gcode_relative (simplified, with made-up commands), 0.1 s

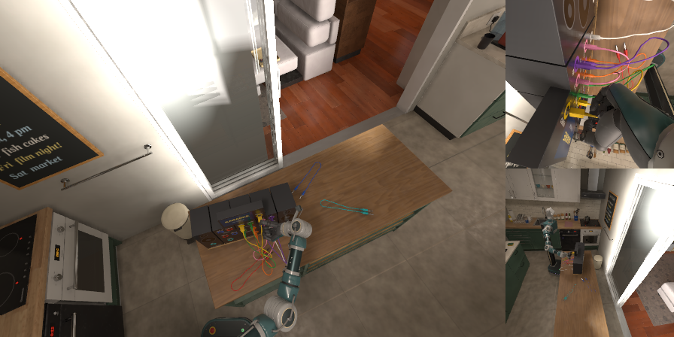R 587 -352 1146, 30 95 3, -13 7 -99, 9, tips 17 29 107, 18 65 108, 7 43 73, -10 39 64, -21 39 58. Base. Camera 237 -470 2213, 53 11 -84, -2 -99 -14

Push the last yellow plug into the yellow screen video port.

G91 G1 X-0.1 Y0.8 Z-0.6 A-0.1 B0.1 C-0.2 S9.7
M100 (ring) 0.1 1.1 1.9
